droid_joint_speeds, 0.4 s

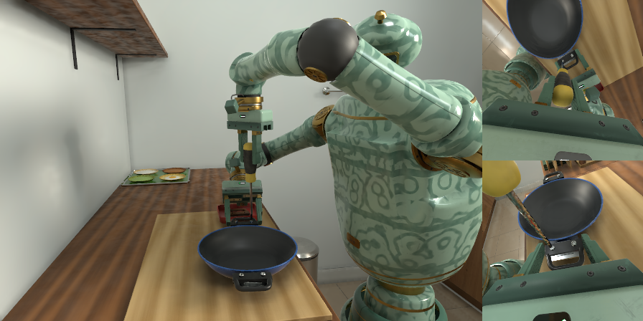R joints 59 54 -61 125 -108 52 -38, 441 -67 71, 14 81 -57, 98 -18 -1, 71. L joints 134 3 -97 90 -90 101 87, 426 -59 238, -2 -1 -100, 57 -82 0, 29. Torso joints 223. Base. Camera 621 698 384, -22 -96 -19, -97 22 -1

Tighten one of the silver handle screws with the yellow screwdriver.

[0.00, 0.00, 0.00, 0.00, 0.00, 0.00, 0.00, 0.44, 0.00, -0.01, -0.04, 0.02, 0.02, -0.04, 1.08, 0.82, -0.001, 0.000, 0.000, 0.000]
